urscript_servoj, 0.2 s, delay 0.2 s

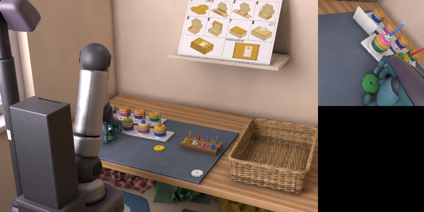R joints -4 19 25 120 -68 15 72, 473 199 7, 0 0 -100, 96 28 0, 31, tips 15 16 107, 16 79 108, 6 44 74, -10 40 66, -21 39 60. Torso joints 522. Camera -892 -821 830, 81 46 -37, 49 -87 -2
servoj([-0.0784, 0.3321, 0.4357, 2.0881, -1.1874, 0.2569, 1.2558])
rq_move(173)
set_thumb([0.015, 0.016, 0.107])
set_index([0.016, 0.079, 0.108])
set_middle([0.006, 0.044, 0.074])
set_ring([-0.010, 0.040, 0.066])
set_little([-0.021, 0.039, 0.060])
set_torso([0.522])

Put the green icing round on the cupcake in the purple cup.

servoj([-0.0830, 0.3367, 0.4318, 2.0888, -1.1934, 0.2575, 1.2622])
rq_move(201)
set_thumb([0.017, 0.022, 0.107])
set_index([0.017, 0.071, 0.108])
set_ring([-0.011, 0.040, 0.066])
